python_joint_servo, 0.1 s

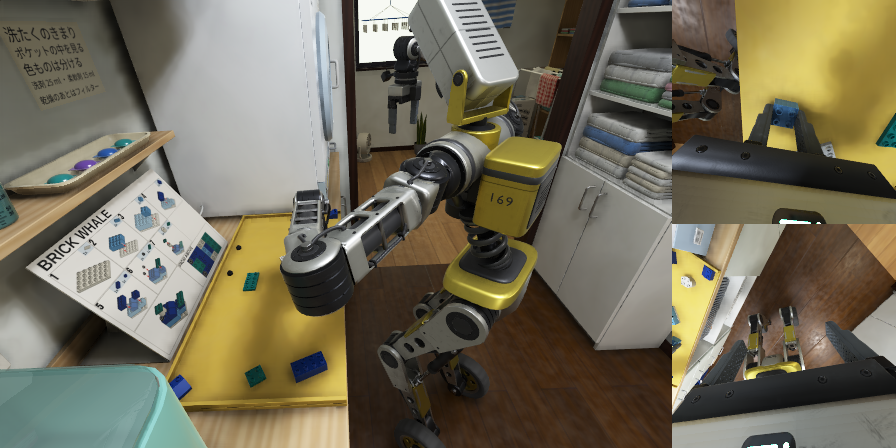R joints 132 43 -94 117 -52 98 -105, 310 -142 291, 0 0 -100, 0 -100 0, 110. L joints 102 97 -116 140 -101 82 -9, 251 332 32, 0 0 -100, 81 59 0, 30. Torso joints 391. Base. Camera -214 734 571, 59 -61 -53, -74 -67 -6
right.servo_j([2.297, 0.755, -1.640, 2.038, -0.904, 1.712, -1.829])
right.gripper.move(0.110)
left.servo_j([1.786, 1.687, -2.024, 2.452, -1.771, 1.439, -0.154])
left.gripper.move(0.030)
torso.move(0.391)
base.move(0.000, 0.000, 0.000)

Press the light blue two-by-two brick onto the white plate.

right.servo_j([2.296, 0.754, -1.640, 2.037, -0.904, 1.712, -1.829])
left.servo_j([1.782, 1.685, -2.028, 2.450, -1.775, 1.434, -0.154])
left.gripper.move(0.000)
